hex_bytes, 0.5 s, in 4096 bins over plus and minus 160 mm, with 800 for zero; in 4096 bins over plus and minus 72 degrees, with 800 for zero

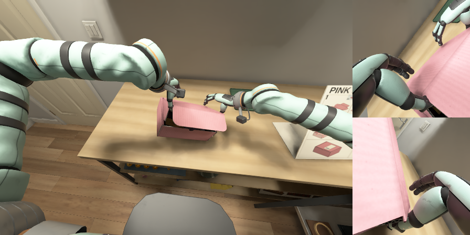R 154 388 356, -24 96 16, -64 -29 72, 65, tips 18 1 105, 17 79 105, 3 79 105. L -15 291 307, 4 100 -2, -34 0 -94, 58, tips 22 -5 104, 18 -75 106, 3 -76 106. Base. Head 6 44. Camera 509, -1 78 63, 100 1 0

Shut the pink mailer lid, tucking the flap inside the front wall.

7C27EC7C58008008003207BC7E58018008008008008008006D48868E58548B57F94D77B282C806800800800800800800800800800800800
